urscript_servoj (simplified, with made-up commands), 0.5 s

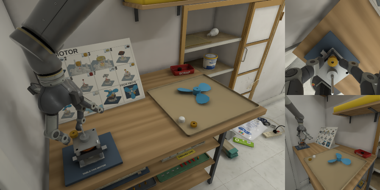R joints -47 72 -5 51 -13 67 71, 573 521 111, 0 0 -100, 69 -72 0, 35, tips 0 -32 177, 30 121 161, 0 26 178, -30 114 166. Torso joints 902. Base. Camera 117 463 488, 78 -32 -55, -41 -91 -5
servoj([-0.8289, 1.2586, -0.0812, 0.8924, -0.2272, 1.1652, 1.2455])
rq_move(197)
set_thumb([0.000, -0.032, 0.177])
set_index([0.030, 0.121, 0.161])
set_middle([0.000, 0.026, 0.178])
set_ring([-0.030, 0.114, 0.166])
set_torso([0.902])
set_base([0.000, 0.000, 0.0000])

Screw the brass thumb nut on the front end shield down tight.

servoj([-0.7624, 1.2590, 0.0705, 0.8924, -0.3973, 1.1662, 0.4597])
rq_move(207)
set_thumb([0.000, -0.027, 0.176])
set_index([0.030, 0.123, 0.158])
set_middle([0.000, 0.025, 0.178])
set_ring([-0.030, 0.121, 0.160])
set_base([0.000, 0.000, -0.0001])
